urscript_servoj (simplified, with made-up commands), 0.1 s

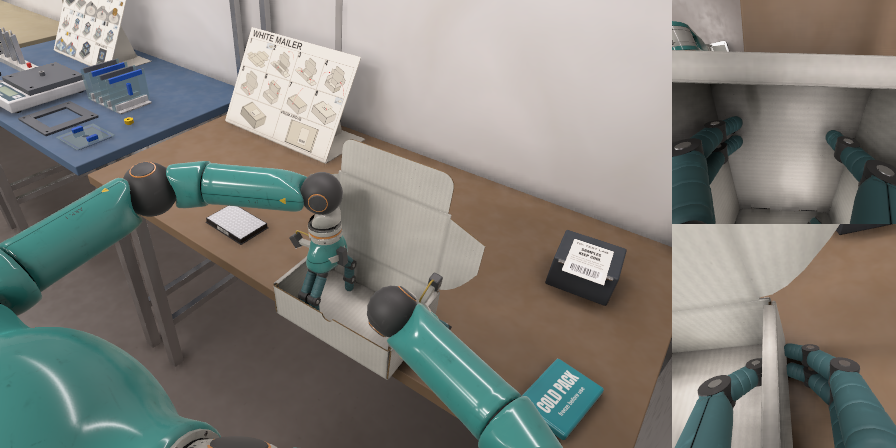R joints 75 88 -42 131 -129 74 -11, 555 -290 877, 67 -6 -74, -16 -98 -7, 5, tips 0 -14 143, 12 7 144, -12 8 143. L joints 124 25 -77 68 -79 86 61, 528 -107 870, -4 -12 -99, 99 -16 -2, 92, tips 0 55 145, 12 -53 147, -12 -54 146. Torso joints 356. Base. Camera -74 -439 1577, 70 38 -60, 48 -87 1
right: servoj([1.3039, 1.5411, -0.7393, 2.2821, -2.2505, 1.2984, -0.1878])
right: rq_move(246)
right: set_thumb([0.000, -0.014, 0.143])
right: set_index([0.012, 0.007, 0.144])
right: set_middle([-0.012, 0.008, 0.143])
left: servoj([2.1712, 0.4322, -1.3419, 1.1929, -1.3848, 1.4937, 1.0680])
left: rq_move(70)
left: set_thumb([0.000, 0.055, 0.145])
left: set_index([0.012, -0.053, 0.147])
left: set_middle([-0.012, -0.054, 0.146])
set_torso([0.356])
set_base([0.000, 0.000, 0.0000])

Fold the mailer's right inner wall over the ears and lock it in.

right: servoj([1.3114, 1.4898, -0.7868, 2.2957, -2.3660, 1.3744, -0.1751])
right: rq_move(255)
right: set_thumb([0.000, -0.002, 0.139])
right: set_index([0.012, 0.001, 0.141])
right: set_middle([-0.012, 0.001, 0.141])
left: servoj([2.1532, 0.4258, -1.3507, 1.1811, -1.3880, 1.4886, 1.0583])
left: rq_move(64)
left: set_thumb([0.000, 0.056, 0.146])
left: set_index([0.012, -0.056, 0.147])
left: set_middle([-0.012, -0.055, 0.147])
set_torso([0.358])
set_base([0.000, 0.000, 0.0002])
